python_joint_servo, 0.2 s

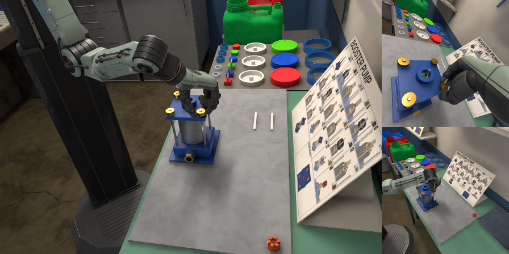R joints -21 13 97 35 -96 -63, 486 286 1004, 0 0 -100, -4 100 0, 24, tips 19 35 149, 31 78 150, 8 78 150, -13 49 79. Torso joints 825. Base. Camera 1186 -53 1548, -73 31 -61, 48 87 -13
arm.servo_j([-0.364, 0.228, 1.696, 0.609, -1.673, -1.107])
arm.gripper.move(0.024)
arm.move_thumb(0.019, 0.035, 0.149)
arm.move_index(0.031, 0.078, 0.150)
arm.move_middle(0.008, 0.078, 0.150)
arm.move_ring(-0.013, 0.049, 0.079)
torso.move(0.825)
base.move(0.000, 0.000, 0.000)

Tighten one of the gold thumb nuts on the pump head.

arm.servo_j([-0.370, 0.199, 1.738, 0.579, -1.628, -1.018])
arm.gripper.move(0.017)
arm.move_thumb(0.019, 0.039, 0.149)
arm.move_index(0.031, 0.074, 0.150)
arm.move_middle(0.009, 0.075, 0.150)
